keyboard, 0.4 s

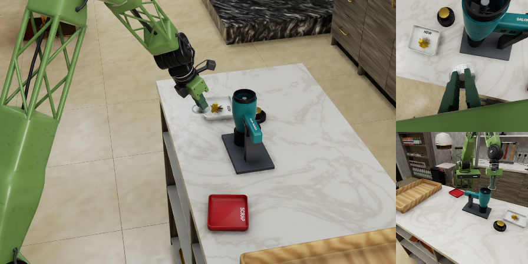R -8 905 1433, 34 91 24, 58 0 -82, 12. Base. Camera 1057, -2 57 82, 100 3 0

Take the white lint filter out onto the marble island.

> a12 f75 s1 x4
